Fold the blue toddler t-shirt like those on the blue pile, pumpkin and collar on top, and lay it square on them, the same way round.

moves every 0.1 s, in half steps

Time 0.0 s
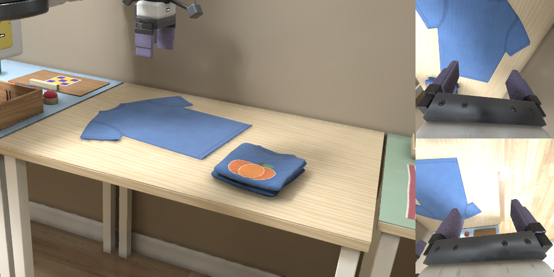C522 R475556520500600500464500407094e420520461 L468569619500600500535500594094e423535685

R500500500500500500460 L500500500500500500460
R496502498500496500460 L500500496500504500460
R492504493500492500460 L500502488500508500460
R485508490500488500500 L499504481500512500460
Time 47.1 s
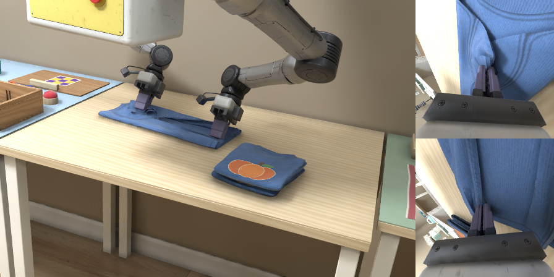C522 R517627571472582450540557572001e571555532 L456625613472582450540557571004e401542639

hold
hold
hold
R500498500499500498519 L500498500500500500522
hold
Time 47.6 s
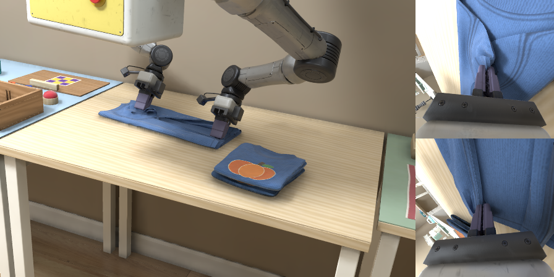C522 R517627571472582450540557571001e571555532 L457625613472582450540557571004e401542639

R500496500 L500496500
R500496500 L500496500
R501496502 L501496502
R504496505 L502496503
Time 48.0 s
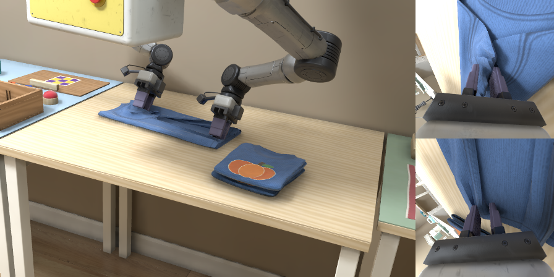C522 R517627571472582450540557571020e571555533 L457624613472582450540557571026e401542639

R505494509 L505494509
R507494512 L507494512
R509492515 L509492515
R511490517 L512490519
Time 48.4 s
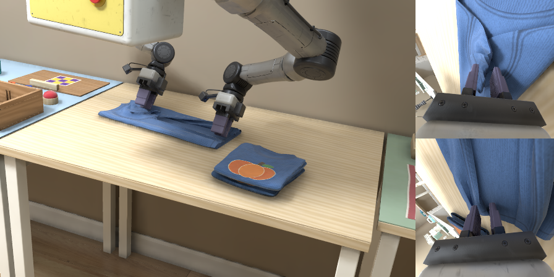C522 R519625574472582450540557571020e571554534 L458623616472582450540557571026e402541640

R512488521 L513488523
R513486523 L513484523502500499514
R509488518504500499500 L510482520505502496500
R504492512511500494500 L509484515508504494500
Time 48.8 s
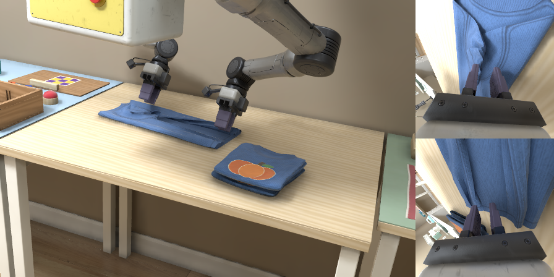C522 R521623578473583452541556572020e571552536 L461619621473583452542555572026e403539640

R500494510515500491500 L510484513514504492500
R501492512519498488500 L512478516519506488500
R502492516523498487500 L516472521522508486500
R504492518525500486500 L518470524525508483500e490466510
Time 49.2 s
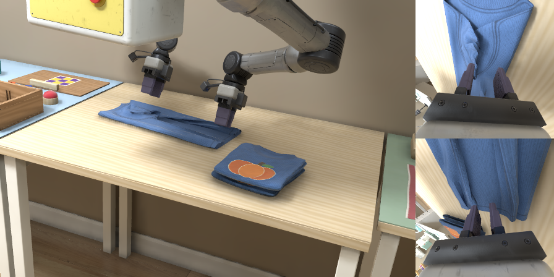C522 R521621581481591465544540580020e573550535 L464614624479591465549541577040e401535642

R504490518526500485500 L520468525526508482500e490464510
R503488520528500483500 L518466526526508482500e489466509
R503488520526500485500 L520466525525508483500
R504490518525500486500 L518468524524508482500
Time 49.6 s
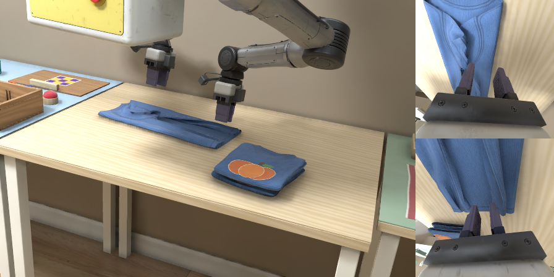C522 R522619585491598483548519586020e575547534 L468607630490598484558519579040e399528644

R504490515525500486500e509486498 L517470522522508483500
R503490513521500488500 L515474519520506487500
R503492513517500489500 L514478517515506491500
R503494510512500493500 L510484513511504491500
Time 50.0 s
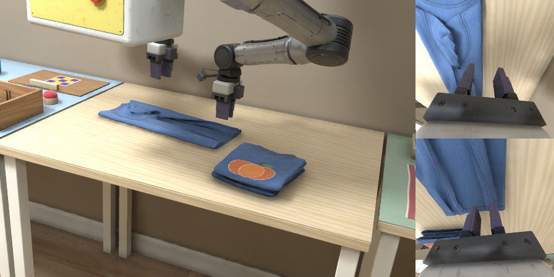C522 R523617588500600497549502587020e577545533 L471602634498600498563503578040e397524644

R499496506508500497500 L505492506506502495500
hold
hold
hold
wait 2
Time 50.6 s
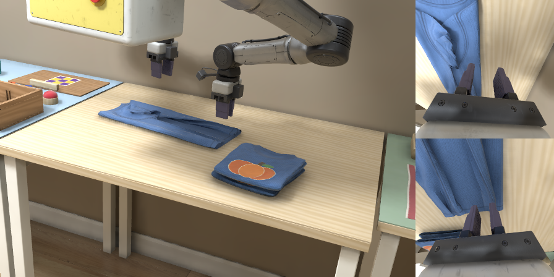C522 R523616588500600500549500587020e577545533 L471602634500600500563500578040e396524644

L498500501
hold
hold
hold
R508502507503500498500
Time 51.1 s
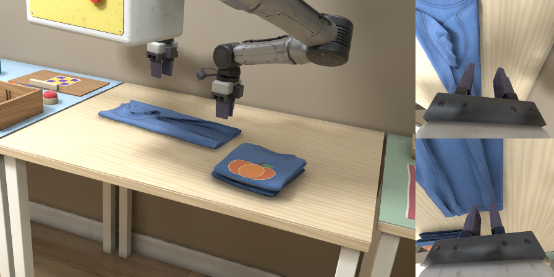C522 R523617588500600500549500587020e577545533 L471602634500600500563500578040e396524644

R517504515508500494500
R523506520512500493500
R527510522514500492500
R528514523518500491500
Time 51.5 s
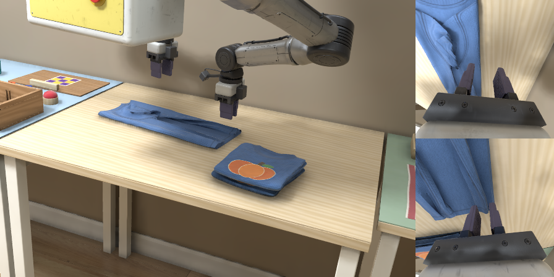C522 R527618592505600507548491587020e577545532 L471602634500600500563500578040e396524644

R526518523520500490500
R519522518520500490500
R514524515517500489500
R507524509511500494500
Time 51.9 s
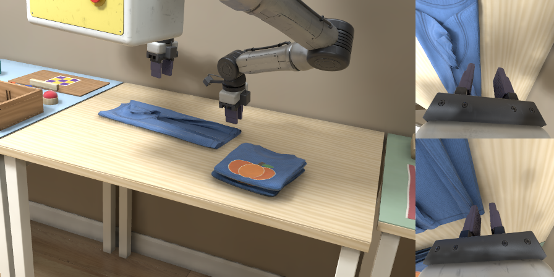C522 R531622596512597521547476585020e577547531 L471602634500600500563500578040e396524644

R502524506
R501524502
R500520500
R498512497
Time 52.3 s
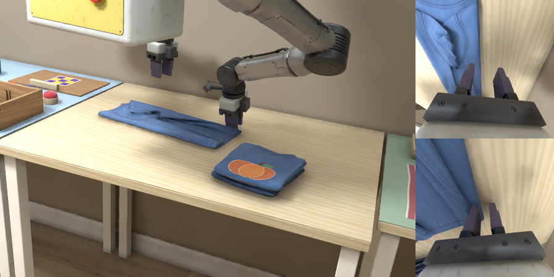C522 R532627597513597522547474584020e576550531 L471602634500600500563500578040e396524644

R494504492
R492500486
R492500483
R490500480
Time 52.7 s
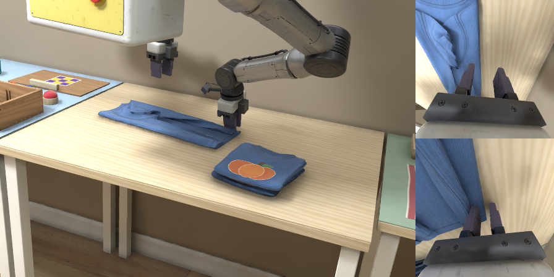C522 R530628595513597522547474584020e576551529 L471602634500600500563500578040e396524644

R488500479
R486502475e504500495
R485502474
R483500472
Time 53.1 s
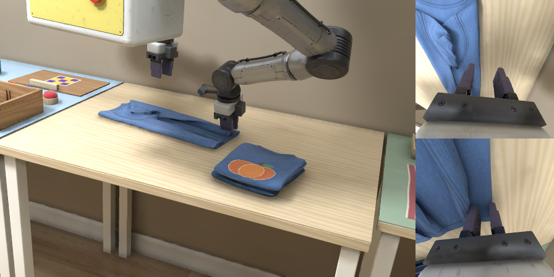C522 R527628590513597522547474584020e576551528 L471602634500600500563500578040e396524644

R482500471 L500500500
R484500469
R484498469
R483494472
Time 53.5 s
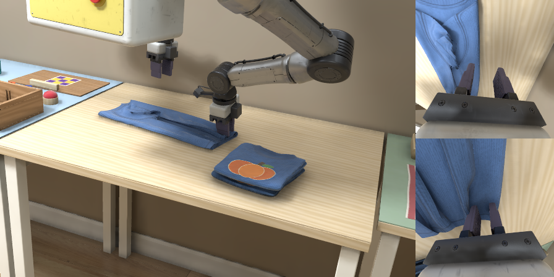C522 R524627583513597522547474584020e577552525 L471602634500600500563500578040e396524644

R486486475
R490478480
R492476486
R494476489
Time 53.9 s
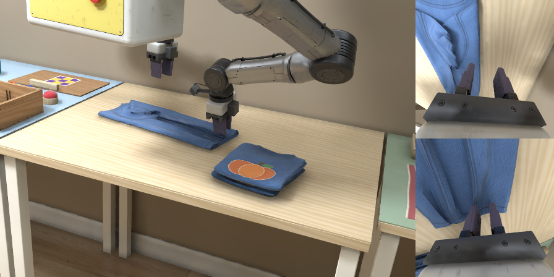C522 R522624579513597522547474584020e578552523 L471602634500600500563500578040e396524644

R494476492
R495478494
R498480497
R499482498
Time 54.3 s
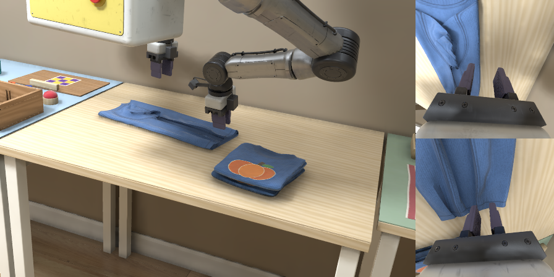C522 R521619578512597522547474584020e579550523 L471602634500600500563500578040e396524644

R500486500
R500492500
hold
hold
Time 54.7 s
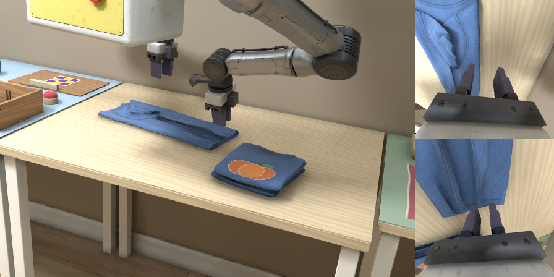C522 R521617577513597522547474584020e580550523 L471602634500600500563500578040e396524644

hold
R498500497500504500530 L502500499500504500510
R495498494500510500500 L506500498500510500500
R493498491500514503500 L508500497500514500500
R491498489500516503500 L509500495500514500500
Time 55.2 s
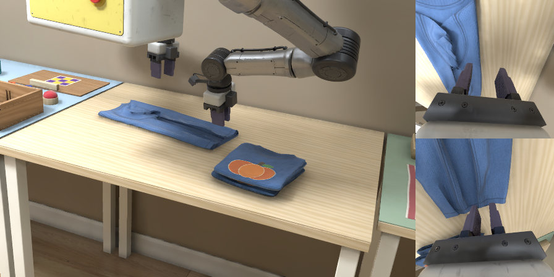C522 R520617576513597522552475582021e579551522 L472602634500600500567500574050e397524644

R490498487500518503500 L511502494500516500500
R490498487500518503500e497506500 L512502493500518500500
R490498487498520504500 L512502493500520500500
R490496487498522504500 L515500493500522500500
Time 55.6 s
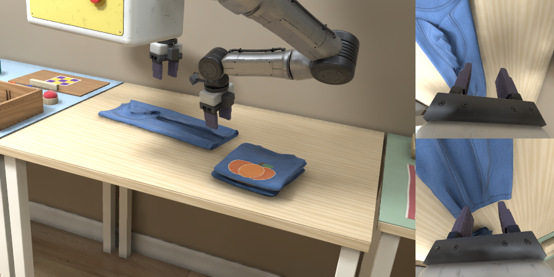C522 R518616574514597519563477574050e578552522 L474602633500600500576500565050e400524645

R486498485498526504500 L517500492500524500500
R486498485499526506500 L520502490500524500500
R488498484499528506500 L520504487500526500500
R488498484499530506500 L522504486502528499500e526496500
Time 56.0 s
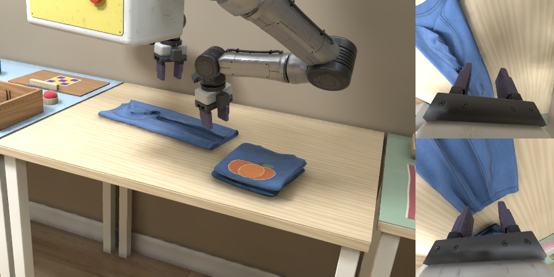C522 R515616571513598516577480560050e577556520 L478602631500600500587501550050e404524645

R488498484498530504500 L525504483502530499500e533494500
R486498485498532504500 L526504485500530500500
R489498486499534506500 L526506482498532501500
R489498486499534506500 L530506479500532500500
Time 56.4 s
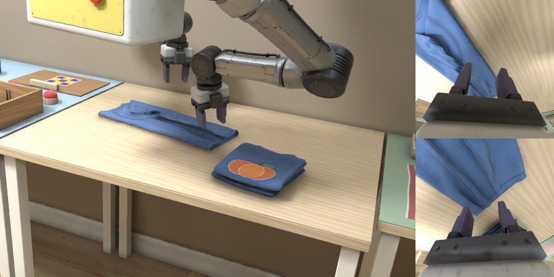C522 R513615567513598511590483541050e575560518 L483603627500600500596500529050e411524644

R489498486498534507500 L532508475500534500500
R489498489498536507500 L533508477500534500500
R489498489499536506500 L533508477500534500500
R490500487499536506500e491514489 L535508473500536500500
